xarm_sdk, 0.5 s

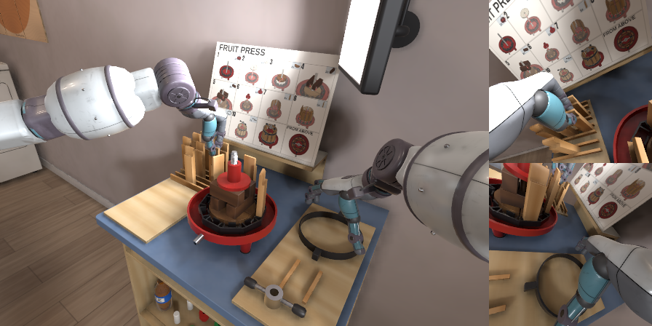R 833 -96 46, 0 0 -100, 51 86 0, 119, tips 22 -38 136, 30 153 137, 6 153 138. L 806 281 140, 8 1 -100, -97 -23 -8, 0, tips 21 -47 153, 24 -70 155, 8 -54 90. Base. Camera 273 -244 489, 70 54 -47, 63 -78 5
right.set_servo_cartesian([833.1, -95.5, 46.4, 179.9, -0.1, 149.1])
right.set_gripper_position(850)
right.move_thumb(21.6, -38.0, 136.2)
right.move_index(30.4, 153.0, 137.0)
right.move_middle(5.6, 153.3, 138.1)
left.set_servo_cartesian([805.9, 280.6, 140.3, -175.3, -0.4, -76.6])
left.set_gripper_position(0)
left.move_thumb(21.3, -47.0, 153.0)
left.move_index(24.4, -69.8, 154.6)
left.move_middle(8.5, -54.4, 89.9)
base.move(0.0, 0.0, 0.0)

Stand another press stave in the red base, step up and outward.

right.set_servo_cartesian([833.2, -95.7, 46.8, 179.9, -0.1, 149.1])
right.move_thumb(21.6, -37.9, 136.2)
right.move_index(30.3, 153.1, 136.9)
right.move_middle(5.7, 153.4, 137.8)
left.set_servo_cartesian([802.6, 271.7, 176.4, -176.1, -0.1, -86.7])
left.set_gripper_position(3)
left.move_thumb(23.3, -63.5, 146.6)
left.move_index(27.4, -52.8, 148.6)
left.move_middle(8.5, -54.5, 82.2)
base.move(0.0, 0.1, 0.0)
